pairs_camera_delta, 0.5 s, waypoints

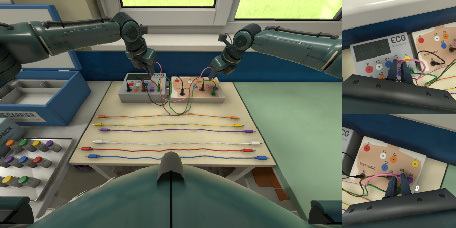R 193 -175 582, -20 29 93, 86 -40 31, 11. L -94 -192 563, 18 29 94, 89 37 -28, 11. Base. Head 0 49. Camera 431, 0 -66 -75

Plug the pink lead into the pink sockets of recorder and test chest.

R: position x=+0 y=+16 z=+18 rotation rx=+1.6 ry=-1.3 rz=+2.7 grip=-11 | L: position x=+0 y=+18 z=+19 rotation rx=+1.7 ry=+1.0 rz=-3.1 grip=-11 | base forward=+0 left=+0 turn_left=+0.0 | head pan=-0.1 tilt=-0.1
